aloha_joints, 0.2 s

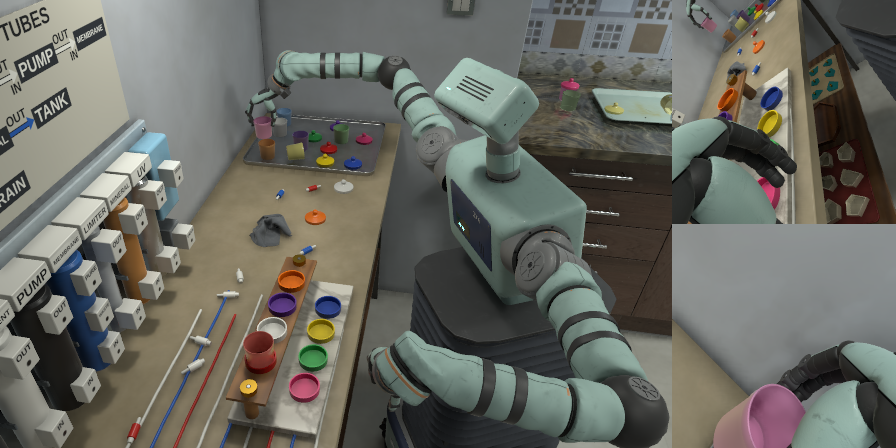R joints 59 112 -54 75 121 -62 28, 479 -661 1023, 0 0 -100, 90 -43 0, 46, tips 13 9 104, 19 68 106, 5 68 105. L joints 45 94 -19 103 161 -99 -31, 431 333 1003, 0 0 -100, -4 100 0, 43, tips 13 -11 104, 20 -67 105, 5 -67 105. Torso joints 179. Base. Camera 647 835 1727, -21 -78 -59, -97 26 0
[0.793, 1.633, -0.334, 1.804, 2.806, -1.726, -0.534, 0.54, 0.013, -0.011, 0.104, 0.020, -0.067, 0.105, 0.005, -0.067, 0.105, 1.035, 1.959, -0.949, 1.304, 2.115, -1.083, 0.480, 0.58, 0.013, 0.009, 0.104, 0.019, 0.068, 0.106, 0.005, 0.068, 0.105, 0.179, 0.000, 0.000, 0.000]

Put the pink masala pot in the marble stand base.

[0.794, 1.632, -0.334, 1.803, 2.805, -1.726, -0.534, 0.54, 0.013, -0.011, 0.105, 0.020, -0.068, 0.105, 0.004, -0.067, 0.105, 1.028, 2.011, -0.922, 1.503, 2.075, -1.055, 0.572, 0.39, 0.013, 0.018, 0.104, 0.019, 0.063, 0.105, 0.005, 0.063, 0.104, 0.179, 0.000, 0.000, 0.000]
